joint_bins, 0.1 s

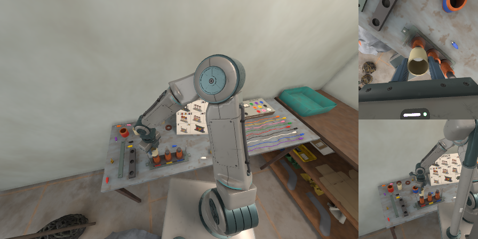R joints -17 31 45 122 -36 40 23, 305 336 190, 1 0 -100, 90 -44 0, 42. Torso joints 601. Base. Head 6 49. Camera 1 158 810, 66 7 -75, 10 -99 0

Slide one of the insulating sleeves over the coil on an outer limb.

126 130 126 129 126 126 130 85 128 128 128 128 128 128
